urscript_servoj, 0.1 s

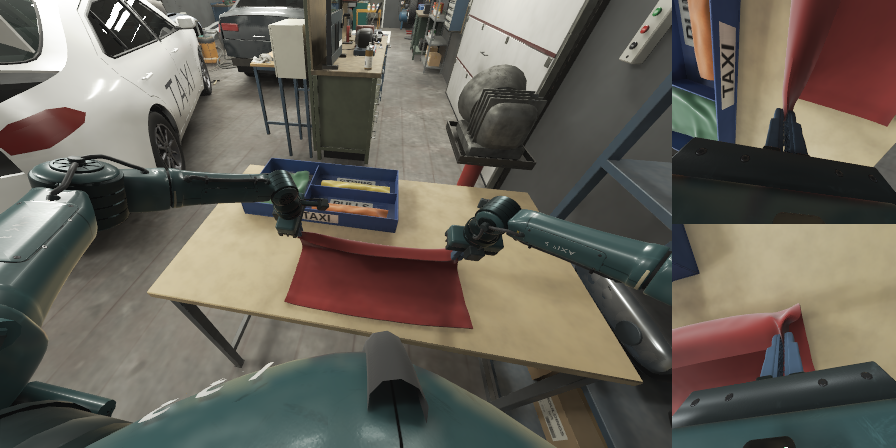R joints 70 41 -91 82 -116 63 48, 564 -239 105, 28 -1 -96, -1 -100 1, 4. L joints 80 36 -105 81 70 -58 -37, 572 207 112, 29 1 -96, -96 1 -29, 4. Torso joints 499. Base. Head 10 45. Camera 109 14 630, 70 12 -71, 17 -98 0
servoj([1.2259, 0.7178, -1.5870, 1.4285, -2.0186, 1.1015, 0.8292]) # right
rq_move(245) # right
servoj([1.3972, 0.6272, -1.8331, 1.4124, 1.2210, -1.0096, -0.6386]) # left
rq_move(246) # left
set_torso([0.499])
set_base([0.000, 0.000, 0.0000])
set_head([0.1741, 0.7854])

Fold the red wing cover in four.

servoj([1.2343, 0.7674, -1.6224, 1.5306, -2.0359, 1.1029, 0.8922]) # right
rq_move(249) # right
servoj([1.3969, 0.6690, -1.8410, 1.5005, 1.1996, -1.0251, -0.5911]) # left
rq_move(250) # left
